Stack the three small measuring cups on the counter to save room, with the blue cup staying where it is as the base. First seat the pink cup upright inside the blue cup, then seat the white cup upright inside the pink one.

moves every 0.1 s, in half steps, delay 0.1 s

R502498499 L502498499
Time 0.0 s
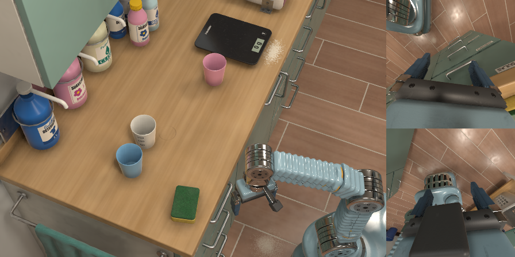C555 R668869560500600500593500536094e713842502 L536863435500600500407500464094e608837432

R502492499 L501492497
R501478497e500482500 L501478497e500482500
R501462497e500464500 L502462499e500464500
R502450499e498456501 L502450499e498456501
R500448500e495458504 L502448499e496458500
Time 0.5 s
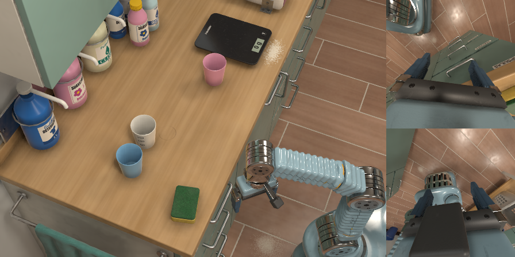C555 R669864560500600500593500536094e713838502 L536857435500600500407500464094e608834432

R500452500e496460502 L499452498e497460499
R502456499e500458500 L501456497e499458498
R501464497e504458498 L502464499e504458500
R501476497e507466497 L502476499e507466501
Re504482498
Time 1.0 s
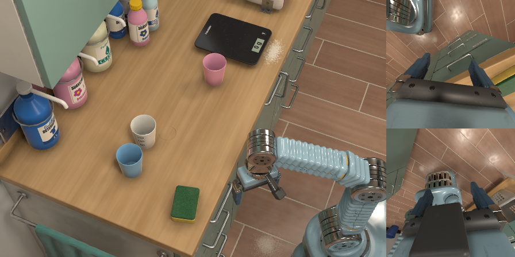C555 R668852560500600500593500536094e713825502 L536845435500600500407500464094e608820432

hold
hold
hold
hold
L498492510495512504500
L496488520491524509500
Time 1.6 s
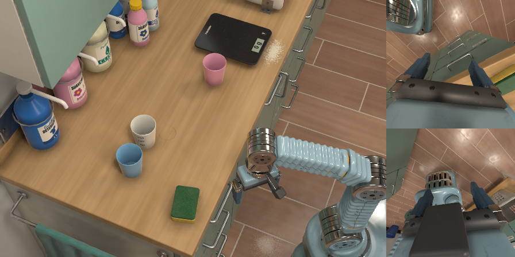C555 R668852560500600500593500536094e713825502 L536845435500600499406500465094e608820432

L495486527490530511500
L495484527491532513500
L492482530489534514500
L492484530489532514500
L492484530490532516500
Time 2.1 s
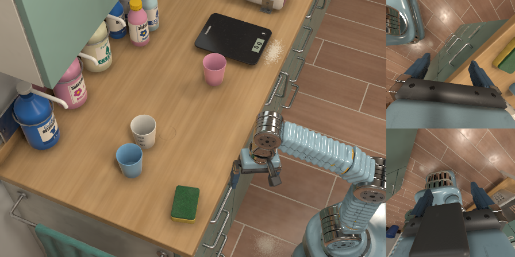C555 R668852560500600500593500536094e713825502 L534842443487599491401486494094e610820431

L493482532492534515500e513502500
L493482532492534515500
L491482533490532516500
L491482533490532516500
L492482535492534517500
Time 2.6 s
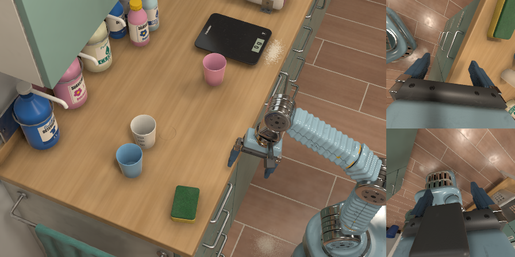C555 R668852560500600500593500536094e713825502 L531838451471595488406474523094e613820430

L492482535492534517500
L492480535492532517500
L491480537492532517500
L491482537492532517500
L491482537492532517500e508502494
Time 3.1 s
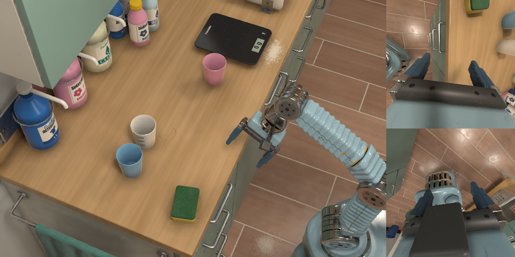C555 R669852560500600500593500536094e713825502 L529834461454588493423464553094e614821427

L492482539491532519500
L493482541491532519500
L493482541493532519500
L493484541493532519500
L493484541493532519500
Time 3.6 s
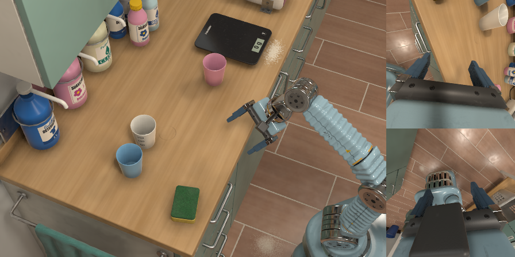C555 R669852560500600500593500536094e713825502 L526829473439579503450459576094e615821425

L492484544493532519500
L493484545491532519500
L493486547491532519500
L493486547492532521500
L493486547492530521500e496500495
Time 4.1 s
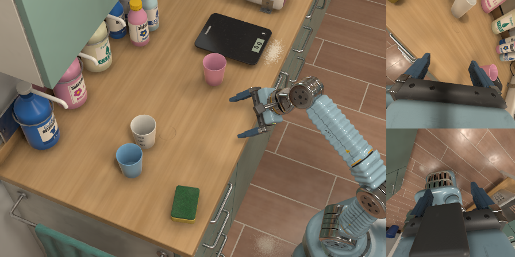C555 R669852560500600500593500536094e713825502 L524826485429568517483459590094e613822422

L494486549492530521500e494500496
L492490550491530519500e489500494
L492490550491532519500e484500494
L495490551492532521500
L496490553492530521500
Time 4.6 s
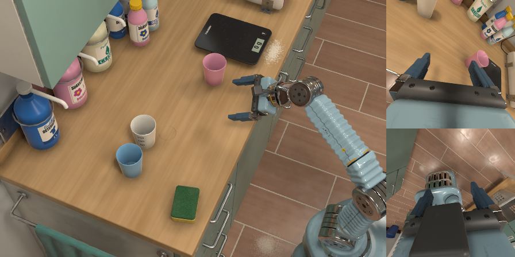C555 R668852560500600500593500536094e713825502 L522823501424555535520468593094e610822420

L494490554492530521500
L495490555491530522500
L495492555491530522500
L495492560491530522500
L494494558491528522500
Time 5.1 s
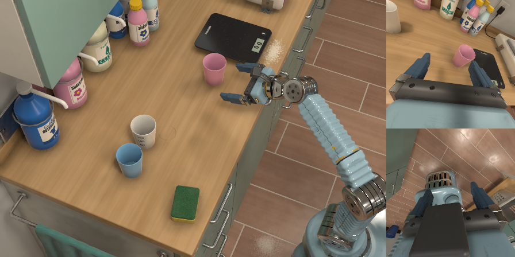C555 R669852560500600500593500536094e713825502 L521822517426543552551484585094e601822421

L497494559492528521500
L497492550492524517500
L498492538493518514500
L499494521497510508500
R502498499
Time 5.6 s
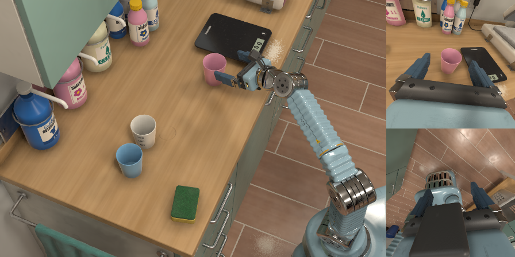C555 R668852560500600500593500536094e713825502 L520821530432537564568499573094e594822424

hold
hold
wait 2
L503496496
L503494496
hold
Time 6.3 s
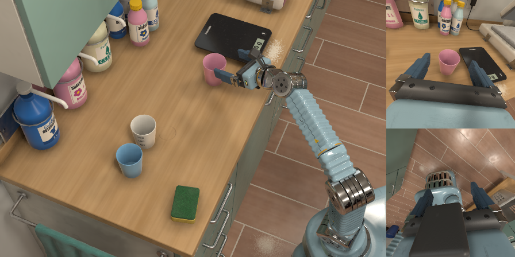C555 R669852560500600500593500536094e713825502 L520820530433536565569500572094e594822424

hold
hold
L485514509
L467530524501502502500
L457540536
L456540538501500502489
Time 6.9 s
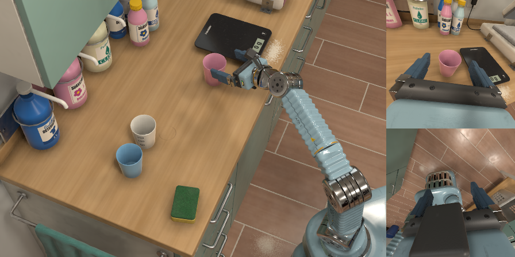C555 R669852560500600500593500536094e713825502 L516824533433536565570500572094e591822426

L466532531
L477520522
L491508509
L498500501
hold
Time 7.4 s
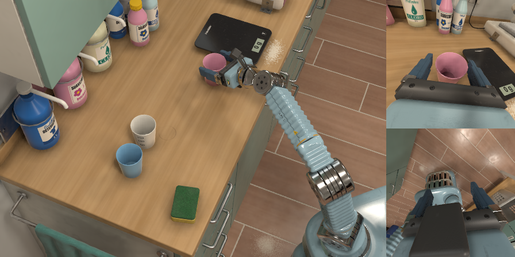C555 R668852560500600500593500536094e713825502 L508832541433535565570500572083e583823432

L502496499500500500482
hold
hold
L501496497
hold
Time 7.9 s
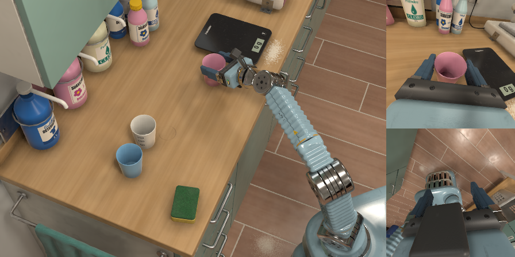C555 R668852560500600500593500536094e713825502 L508832541433535565570500572070e583823432

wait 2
L500468496
L496440491500496500500
L487418477500486500500
L478410466500478500500
L464422446502474499500
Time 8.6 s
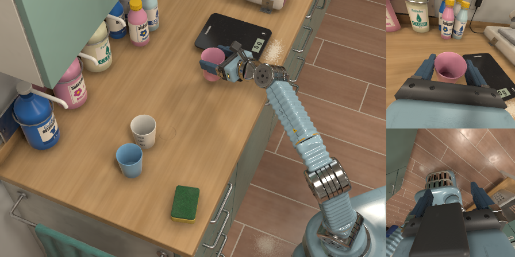C555 R668852560500600500593500536094e713825502 L506819538429536560565500576070e579824435

L452440430503472501500
L443456416501472502500
L440474414498472501500
L438486410500472500500
L440490409501474502500
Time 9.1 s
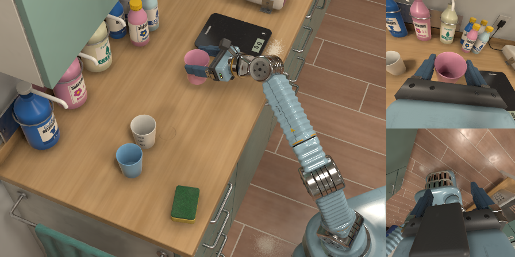C555 R669852560500600500593500536094e713825502 L493807520417536543546500589070e578825435

L439492407501472502500
L440496409500472500500
L440498409500472500500
L441498408498474501500
L442496410498474501500
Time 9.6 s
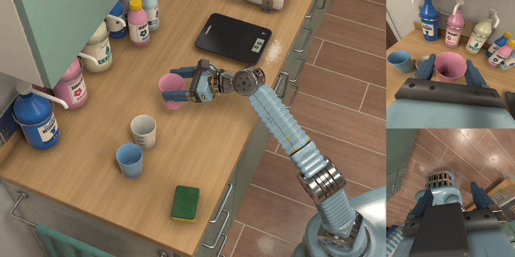C555 R668852560500600500593500536094e713825502 L474806493408536519520500598070e577825434

L442498410500472500500
L442498410501472502500
L442500410501474502500
L445500411500474500500
L447502415498474501500
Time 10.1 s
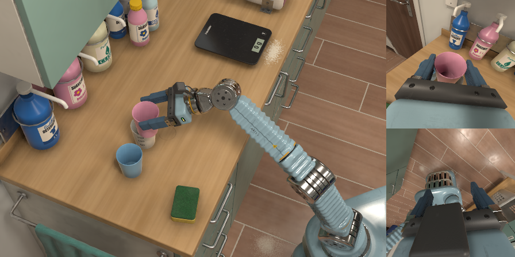C555 R668852560500600500593500536094e713825502 L457807469407536496495500600070e569829436

L456504430498482501500
L470502450501490502500
L486498471
L498496492
hold
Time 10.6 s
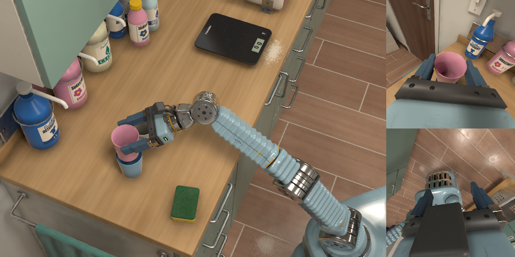C555 R668852560500600500593500536094e713825502 L448809455408535485483500599070e563832438

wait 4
L504494500
hold
hold
hold
L504510500
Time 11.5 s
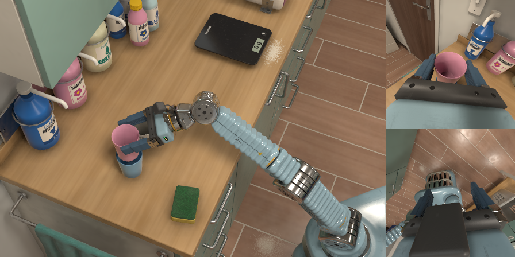C555 R668852560500600500593500536094e713825502 L448808455408535485483500599070e563832438

L505526502
L504536500
L504540498
L504538498
L504530498
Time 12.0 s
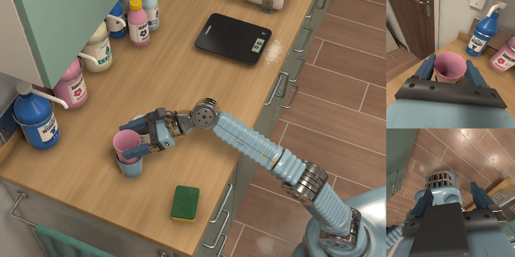C555 R668852560500600500593500536094e713825502 L448816456408535485483500599070e569829434

L504522498
L504512498
L502504499
hold
hold
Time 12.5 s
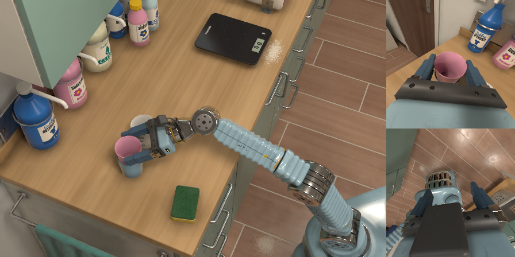C555 R668852560500600500593500536094e713825502 L449822456408535485483500599070e571828433

L502496499500500500524
hold
hold
hold
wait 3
L527486505498498501500
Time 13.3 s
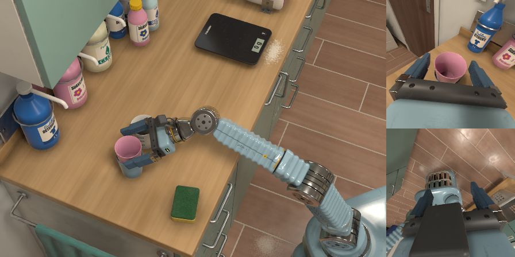C555 R668852560500600500593500536094e713825502 L448822456408535485483500599094e571828433

L552478516497496504500
L566476533497490508500
L564482547497484512500
L557488564495482513500
L545494572495482513500
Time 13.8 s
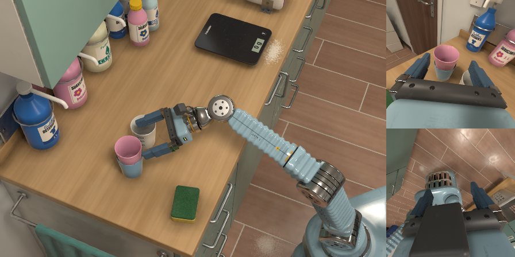C555 R668852560500600500593500536094e713825502 L462818464407528476475501597094e577825433

L534502577496482515500
L524506575498482514500
L515508561498486510500
L510506544498492505500
L506502522
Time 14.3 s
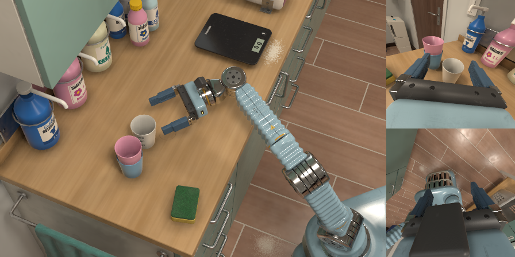C555 R668852560500600500593500536094e713825502 L469820482409518463462500593094e568829441

hold
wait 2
L502496499
L499498498
L482512491
L466526483
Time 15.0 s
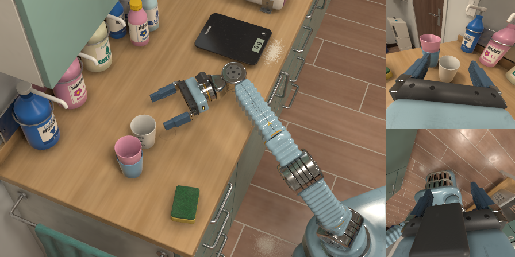C555 R668852560500600500593500536094e713825502 L470820485409517461461500592094e566830443

L454536477
L451538476501500502489
L459530479
L471520485
L488508493
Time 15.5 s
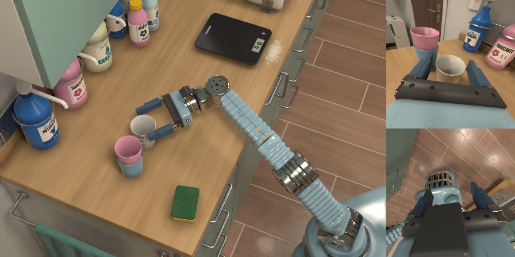C555 R668852560500600500593500536094e713825502 L457830479409517461461500592083e562832442

hold
hold
L502494499500500500482
hold
hold
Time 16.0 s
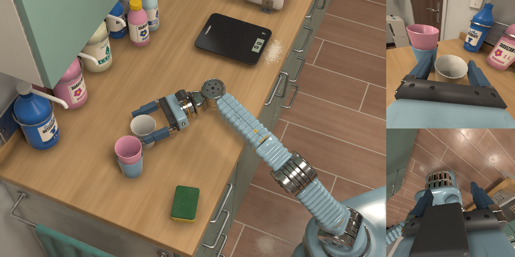C555 R668852560500600500593500536094e713825502 L456831479409517461461500592076e562833442

hold
hold
L504496498
hold
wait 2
L502470499500502500500
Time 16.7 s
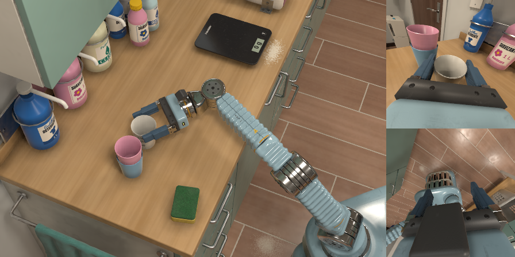C555 R668852560500600500593500536094e713825502 L456831479409517461461500592071e562832442

L502440499500504500500
L502416499500508500500
L499402498501510502500
L499394494501510502500
L497398488501512502500e481516526
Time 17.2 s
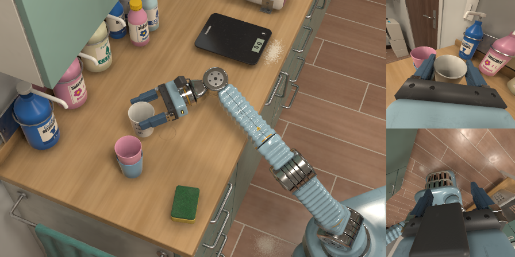C555 R668852560500600500593500536094e713825502 L455810478407518468467500594071e561834446

L490416465499512503500e485510509
L482440438499510503500
L475466419499510503500
L476492416500510500500
L481504427500508500500
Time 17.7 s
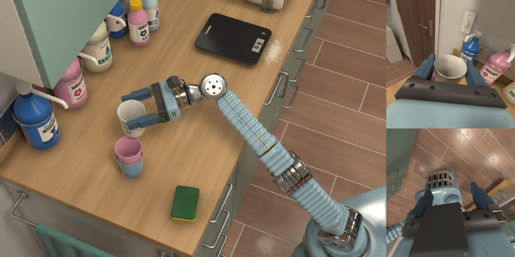C555 R668852560500600500593500536094e713825502 L449797462404517477477500597071e561833441

L487506449500506500500
L494502472
hold
hold
hold
L503512496
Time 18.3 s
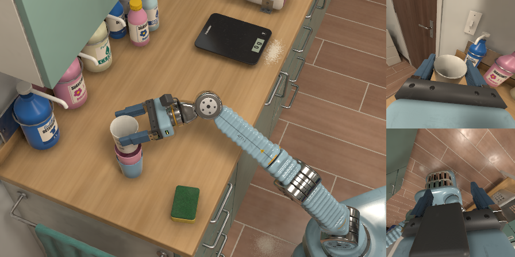C555 R668852560500600500593500536094e713825502 L447798456404517480480500598071e564832437

L505526496
L505534497
L504540498
L504538498
L504532498
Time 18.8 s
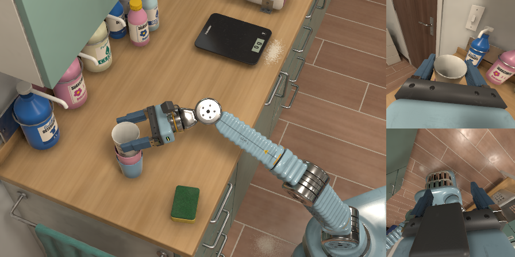C555 R668852560500600500593500536094e713825502 L447808455403517480479500598071e571828433

L504520498
L502512499
L502504499
hold
hold
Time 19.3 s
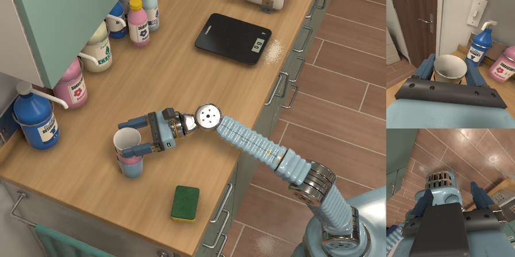C555 R669852560500600500593500536094e713825502 L448812455403516480480500598071e572827433

L501502497501500497523
L501498497
L502494499500500500500
hold
hold
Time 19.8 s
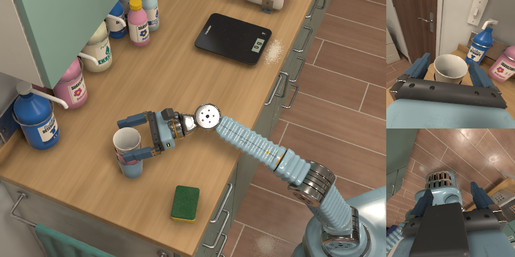C555 R668852560500600500593500536094e713825502 L448812455404517480480500598094e572828433

hold
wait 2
L533490504
L563484512
L587478516
L590482517
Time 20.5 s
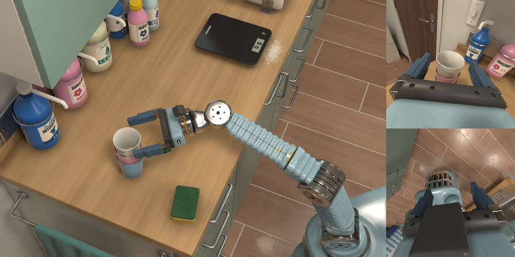C555 R669852560500600500593500536094e713825502 L456810457403517480480500598094e578825432

L595480519e577480495
L593480518e573486496
L578482516
L561486511
L533492504
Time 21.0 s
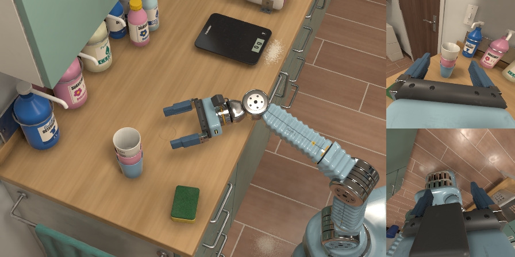C555 R669852560500600500593500536094e713825502 L481806462403516480480500598094e599821430

hold
L500498500
hold
hold
hold
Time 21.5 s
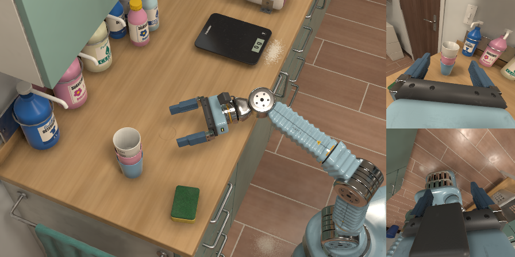C555 R668852560500600500593500536094e713825502 L482806463404517480479500598094e600820430

hold
hold
hold
hold
hold
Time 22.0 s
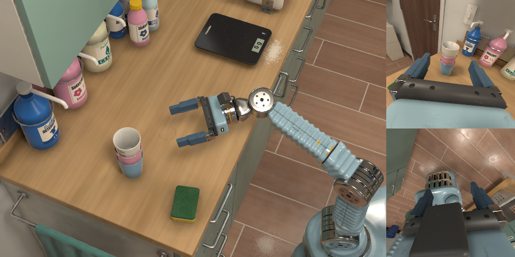C555 R669852560500600500593500536094e713825502 L482806463404517480480500598094e600820430

done
